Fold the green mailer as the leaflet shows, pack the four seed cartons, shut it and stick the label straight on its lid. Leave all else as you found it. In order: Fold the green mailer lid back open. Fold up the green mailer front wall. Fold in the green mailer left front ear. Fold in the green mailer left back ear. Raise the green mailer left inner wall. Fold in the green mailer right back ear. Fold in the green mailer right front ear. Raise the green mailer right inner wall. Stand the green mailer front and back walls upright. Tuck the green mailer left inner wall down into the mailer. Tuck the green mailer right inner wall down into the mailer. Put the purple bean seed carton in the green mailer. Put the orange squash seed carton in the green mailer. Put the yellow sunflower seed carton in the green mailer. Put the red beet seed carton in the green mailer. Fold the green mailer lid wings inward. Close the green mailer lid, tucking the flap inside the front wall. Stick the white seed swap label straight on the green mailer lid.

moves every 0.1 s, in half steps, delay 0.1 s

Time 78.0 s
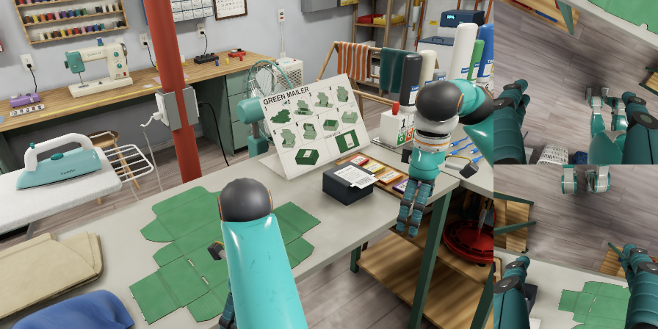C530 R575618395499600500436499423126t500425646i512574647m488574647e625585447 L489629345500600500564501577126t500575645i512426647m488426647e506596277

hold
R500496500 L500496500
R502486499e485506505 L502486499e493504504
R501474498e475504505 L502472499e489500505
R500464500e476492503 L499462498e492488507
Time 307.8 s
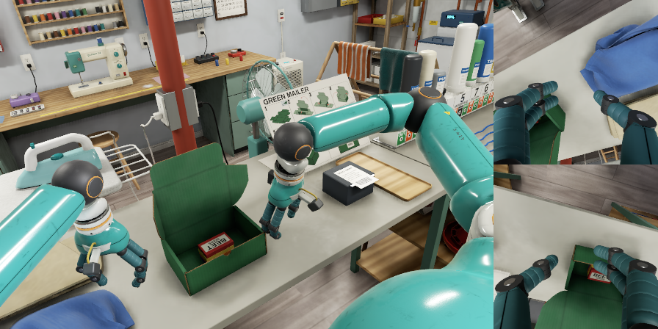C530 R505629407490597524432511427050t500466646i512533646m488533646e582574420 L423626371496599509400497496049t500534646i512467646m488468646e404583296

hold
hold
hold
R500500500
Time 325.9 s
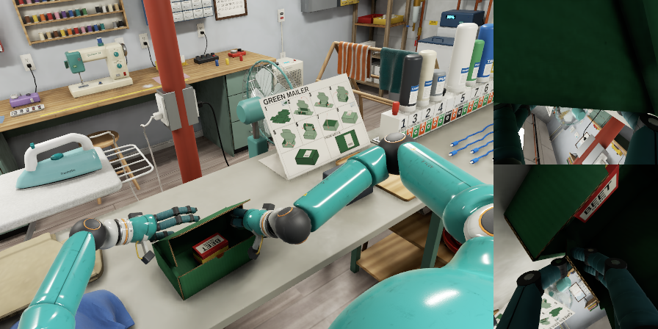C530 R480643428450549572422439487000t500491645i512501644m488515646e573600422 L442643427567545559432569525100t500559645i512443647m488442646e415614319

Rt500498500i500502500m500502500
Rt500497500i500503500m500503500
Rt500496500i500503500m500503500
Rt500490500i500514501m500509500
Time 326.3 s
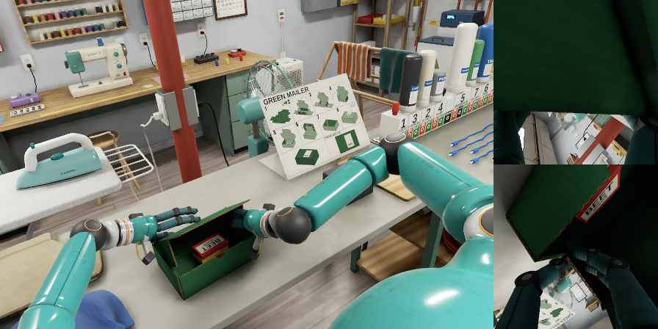C530 R480644428451549572421440487005t500489645i512503645m488518646e573600422 L442643427567545559432569525100t500559645i512443647m488442646e415614319

Rt500489500i500514501m500507500
Rt500490500i500512501m500503500
Ri500507501m500497500
Rm500498500 Li500499500
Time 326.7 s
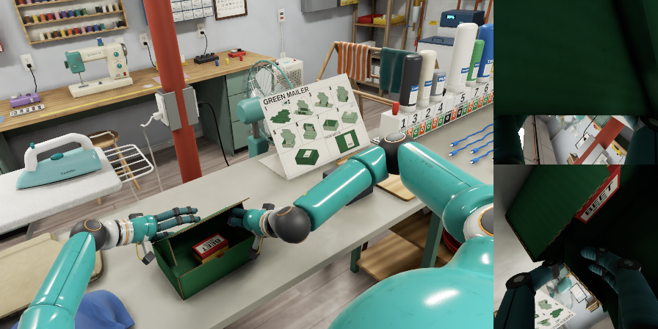C530 R480643428451550571421440488024t500480644i512516646m488525646e573600422 L442643427567545559432569525100t500559645i512442647m488442646e415614319

Rt500496502m500496501
Rt500500501i500499500m500499500
Rt500505499i500495499m500496499
Rt500509497i500491497m500493497
Rt500507498i500493498m500495498
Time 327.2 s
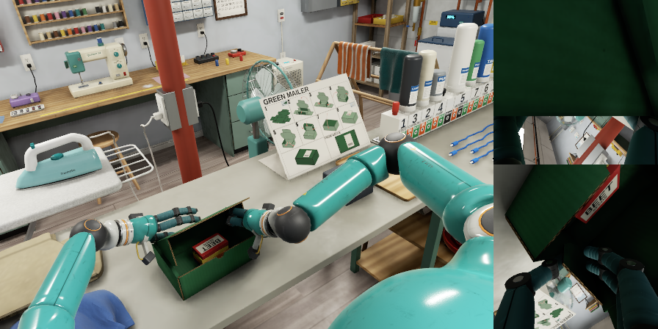C530 R480644428451550571421440488022t500480644i512518646m488521646e573600422 L442643427567545559432569525100t500559645i512442647m488442646e415614319

Rt500496502i500505501m500501501
Rt500492503m500503502
R501498498t500492503i500507502
R510494491t500494502
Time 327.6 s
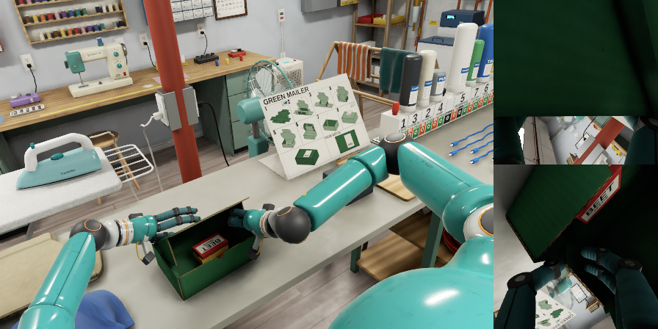C530 R480644428451550571421440488019t500482645i512517646m488519646e573600422 L442643427567545559432569525100t500559645i512442647m488442646e415614319

R520490482t500495502e506486500
R524484476t500496501 Li500501500
R524482476
R524484476t500502499
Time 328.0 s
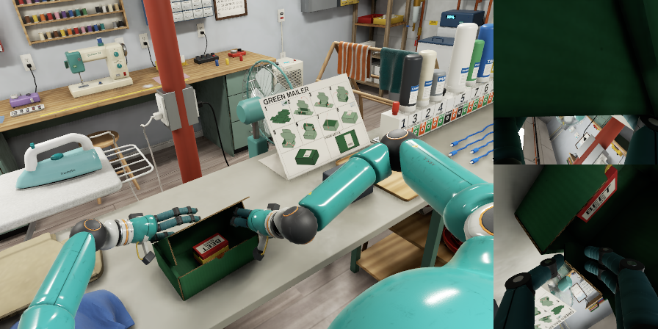C530 R484641424450550571421440487027t500476647i512520646m488520646e575598422 L442643427567545559432569525100t500559645i512441647m488442646e415614319

R525482480t500503499
R535486498t500503499
R549492517 Li500502500
R555496525
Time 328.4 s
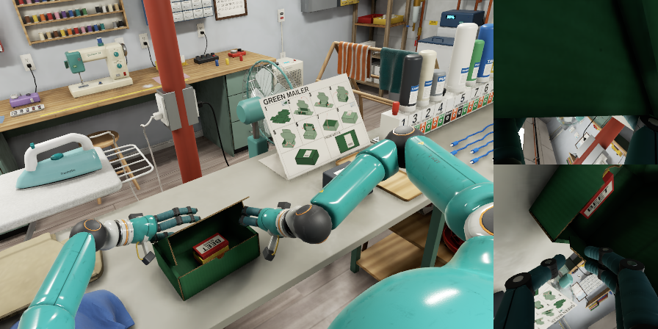C530 R490638421451550571421440488025t500477646i512520646m488520646e579596423 L442643427567545559432569525101t500559645i512441646m488442646e415614319

R551494523499500498500t500505500i500496500m500496500e566478497
R533482511498492488500e546460495
R515470500495484476500t500505500i500495500m500495500
R504464493494480473500t500506500i500495500m500495500 Li500502501
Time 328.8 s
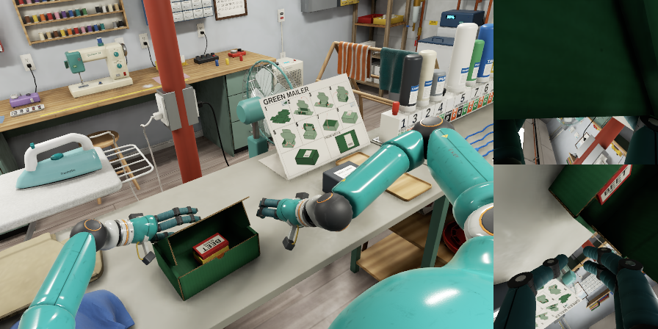C530 R500636425451552570419443486019t500481646i512517646m488517646e592591422 L442643427567545559432569525100t500559645i512441646m488442646e415614319

R502464491494480473500t500506500i500495500m500495500 Li500503501
R504464493494478473500t500502500i500498500m500498500
R504466493494478473500t500505498i500496499m500496499
R502464493494480473500t500501500i500498500m500498500
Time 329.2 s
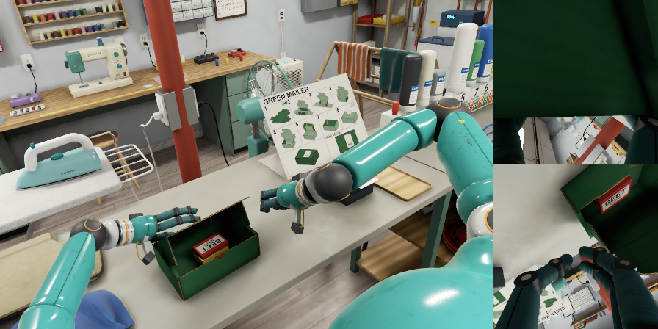C530 R501628423453565560412460474008t500487646i512513646m488512646e596580420 L442643427567545559432569525100t500559645i512442647m488442646e415614319

R502464493494480473500t500504498i500497499m500497499
R504464493494480473500t500507497i500495498m500495498
R504464493494480473500t500499501i500500501m500500501
R502464491496478472500t500497502i500501501e485466492
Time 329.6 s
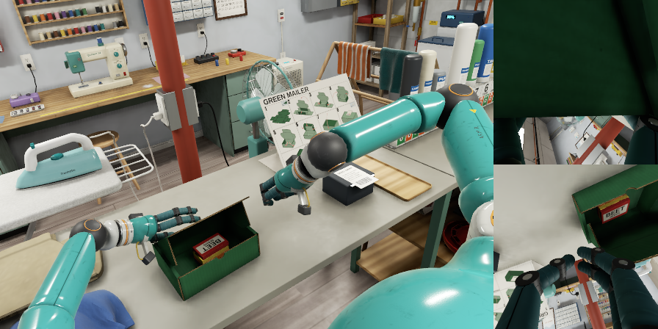C530 R502621421459576550410477462000t500492644i512509645m488509645e596572418 L442643427567545559432569525100t500559645i512442647m488442646e415614319

R502466491496478472500e483468492
R502466493494480473500m500501500e479472494
R498464492494480473500
R470456490492486479500 Li500503500
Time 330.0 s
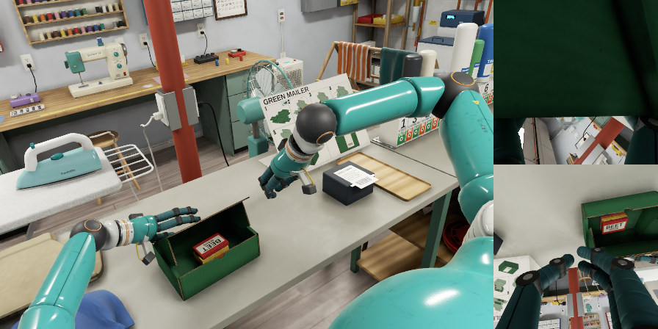C530 R503613419469585542415494448004t500489646i512510646m488510647e593566417 L442643427567545559432569525100t500559645i512442647m488442646e415614319

R440454489488494487500
R423456487488498489500
R417464487489500491500
R414490486490502495500 Li500503501
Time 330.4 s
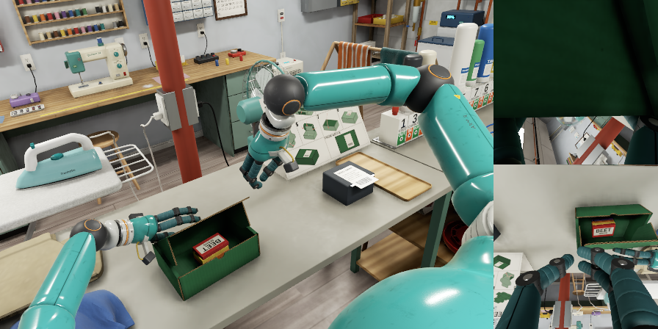C530 R492604417477592533418500443004t500489646i512510646m488510646e578561416 L442643427567545559432569525100t500559645i512442646m488442646e415614319

R411516483493500496500e407500482
R409528481493500496500
R409528481493500496500
R408532484492500494500
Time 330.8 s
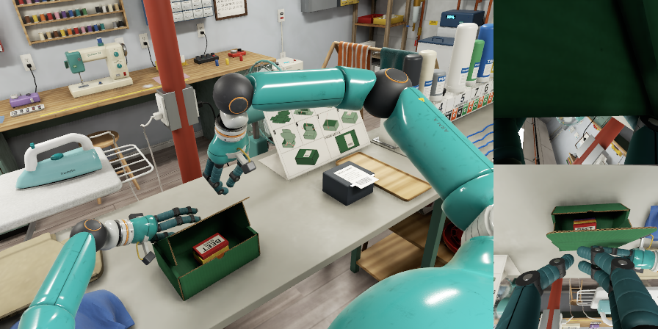C530 R473605413482595526418500443004t500489646i512510646m488510646e557561412 L442643427567545559432569525100t500559645i512442647m488442646e415614319

R416530485493500496500
R449518490
R482504497
hold
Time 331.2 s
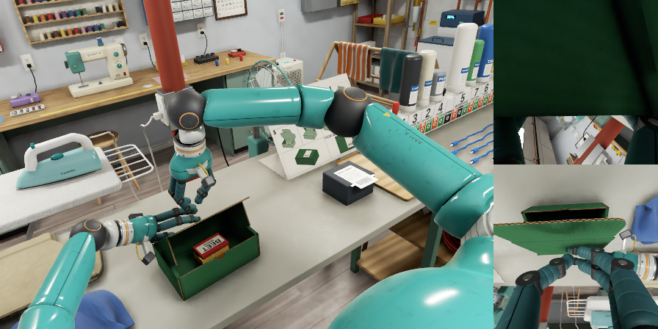C530 R456611409486597521418500443004t500489646i512510646m488510647e539565405 L442643427567545559432569525100t500559645i512442647m488442646e415614319

hold
hold
hold
R510516485 L502500501498498499500
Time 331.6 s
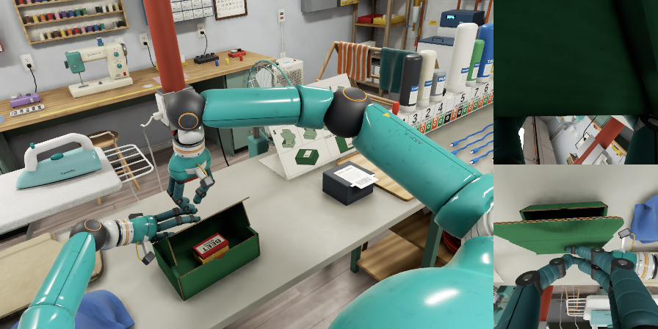C530 R456611409485597521418500443004t500489646i512510646m488510647e539565405 L442643427567545559432569525100t500559645i512442647m488442646e415614319

R520534469e514500511 L502500501495498497500
R523540464e516504512 L502500499500500500500i500502500
R521540467 L503502495508504506500e494502495
R520546469499500498500 L502508491514508511500i500499499
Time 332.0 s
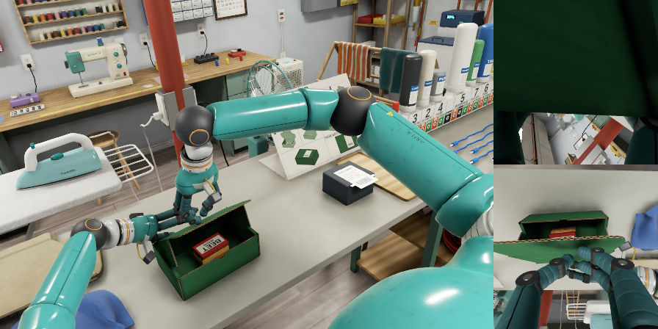C530 R460617403485596521418499443004t500489646i512510646m488510647e542565407 L443644427567545559432569524099t500559645i512444647m488442646e415614319

R519544472 L500502492519512513500
R519550473i500502501 L502510491519512513500i500498500
R518552476 L504508493517512516500
R515552479 L502508491514510519500
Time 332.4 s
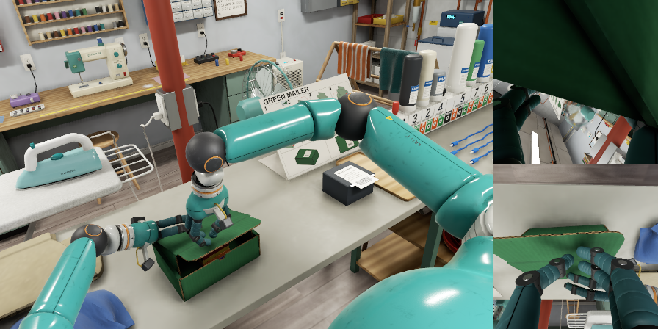C530 R464628397485596522418500443004t500489646i512510646m488510647e544569409 L443645425568544559429558538100t500559645i512443646m488442646e414616317

R513554481 L502508493513510521500
R510554485i500502501 L504510493509512522500e496486499
R509554487 L505510494507512523500
R507546488506500505500 L501504498505506515500
